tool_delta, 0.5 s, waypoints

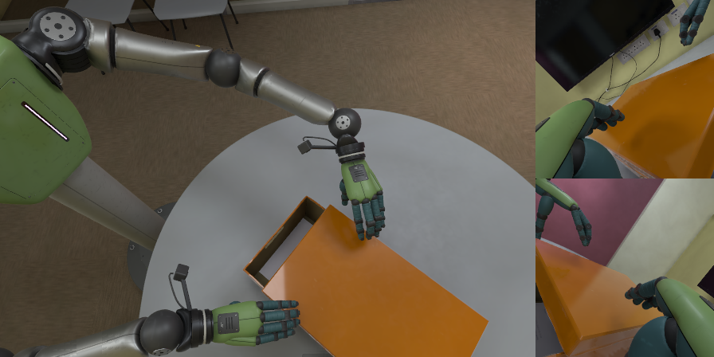R -51 707 33, 50 86 12, 86 -51 4, 96, tips 15 -12 123, 21 106 124, 4 106 125, -13 107 122, -28 104 102. L 151 709 235, 7 89 -45, -20 46 87, 96, tips 15 12 123, 21 -105 124, 4 -106 126, -13 -107 122, -27 -102 103. Camera 918, -7 90 44, 100 8 0

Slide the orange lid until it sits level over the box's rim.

R506522531i500500500m500500500r500500500 L498500507505501483500t500500500i500499500m500500500r500500500l499498498
